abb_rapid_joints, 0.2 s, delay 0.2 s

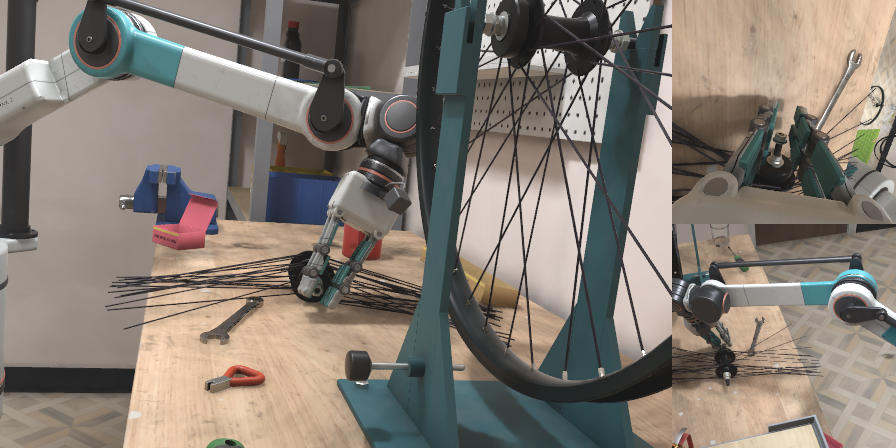R joints -15 61 102 -21 106 -120, 798 119 42, -19 -41 -89, -70 -58 41, 23. Torso joints 18. Camera 1303 -673 275, -52 84 -15, 84 54 10
MoveAbsJ [-15.2,60.6,101.8,-20.9,106.4,-119.8], vmax, fine, tool0;
g_MoveTo 23.2;
Set_torso [18.2];

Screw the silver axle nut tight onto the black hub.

MoveAbsJ [-11.3,42.9,114.2,-8.4,82.1,-117.5], vmax, fine, tool0;
